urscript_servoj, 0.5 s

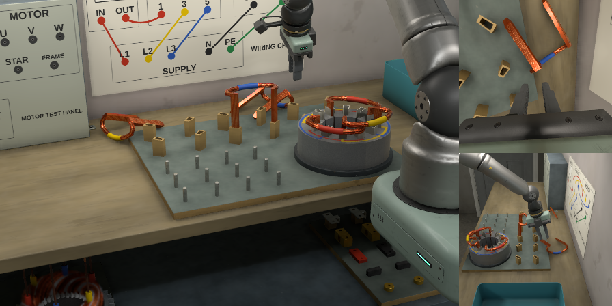R joints 93 45 7 82 -20 37 -70, 27 -669 922, -12 -29 -95, -6 -95 30, 23. Torso joints 532. Base. Camera 739 982 1532, -28 -86 -42, -95 32 -2
servoj([1.6300, 0.7925, 0.1258, 1.4374, -0.3548, 0.6506, -1.2201])
rq_move(202)
set_torso([0.532])
set_base([0.000, 0.000, 0.0000])

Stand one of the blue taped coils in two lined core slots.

servoj([1.8765, 0.9634, 0.4383, 1.2300, -0.2795, 0.6730, -1.7286])
